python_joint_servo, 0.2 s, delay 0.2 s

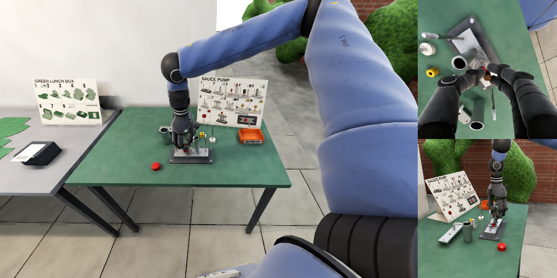R joints 116 32 -116 119 -70 14 50, 659 -117 103, 0 0 -100, -57 82 0, 5, tips 0 -16 177, 15 9 177, -15 15 178. Torso joints 607. Camera 134 -35 609, 69 -26 -67, -36 -93 0
arm.servo_j([2.026, 0.551, -2.018, 2.072, -1.219, 0.240, 0.872])
arm.gripper.move(0.005)
arm.move_thumb(0.000, -0.016, 0.177)
arm.move_index(0.015, 0.009, 0.177)
arm.move_middle(-0.015, 0.015, 0.178)
torso.move(0.607)

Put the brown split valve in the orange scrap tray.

arm.servo_j([2.046, 0.550, -2.021, 2.073, -1.220, 0.260, 0.872])
arm.gripper.move(0.000)
arm.move_thumb(0.000, -0.012, 0.176)
arm.move_middle(-0.015, 0.009, 0.176)
